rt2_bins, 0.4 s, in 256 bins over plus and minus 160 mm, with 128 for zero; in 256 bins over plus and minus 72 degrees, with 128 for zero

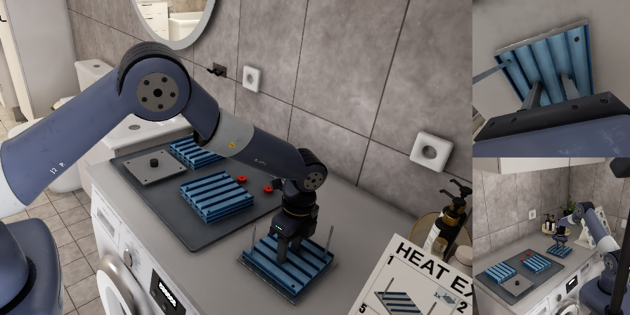R 640 -111 32, -1 0 -100, 96 29 -1, 42. Base. Camera 239 -547 618, 42 75 -51, 88 -47 5

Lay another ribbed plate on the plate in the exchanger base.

0 128 128 131 128 128 128 144 128 128 128
